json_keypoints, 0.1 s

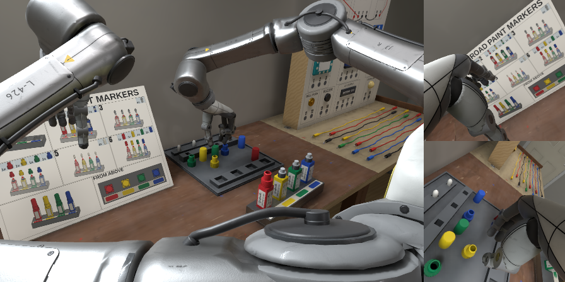R 712 -184 106, -1 1 -100, -2 -100 -1, 29, tips 15 28 134, 25 73 135, 7 73 135, -11 44 71. L 635 229 274, 0 0 -100, -100 0 0, 104, tips 9 10 133, 25 -112 135, 7 -113 135, -11 -113 131. Base. Camera 41 371 530, 70 -56 -44, -61 -79 3
{"right": {"points": [712.6, -185.5, 226.5, 712.1, -160.0, 106.7, 711.1, -208.8, 106.2], "thumb": [14.8, 27.9, 134.4], "index": [25.4, 72.8, 135.2], "middle": [7.0, 72.9, 134.9], "ring": [-10.7, 43.7, 71.1]}, "left": {"points": [634.9, 229.0, 394.1, 572.9, 228.9, 274.2, 696.6, 228.9, 274.0], "thumb": [8.8, 9.9, 133.1], "index": [24.9, -112.5, 134.8], "middle": [6.5, -112.6, 135.3], "ring": [-11.4, -113.3, 131.3]}, "base": [0.0, 0.0, 0.000]}

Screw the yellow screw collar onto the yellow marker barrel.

{"right": {"points": [722.4, -187.6, 206.6, 718.8, -163.0, 86.7, 726.2, -210.9, 86.4], "thumb": [14.4, 28.2, 134.7], "middle": [7.0, 72.8, 134.9], "ring": [-10.7, 43.7, 71.2]}, "left": {"points": [634.9, 228.6, 394.1, 572.9, 228.7, 274.1, 696.6, 228.7, 274.0]}, "base": [0.0, 0.1, 0.000]}
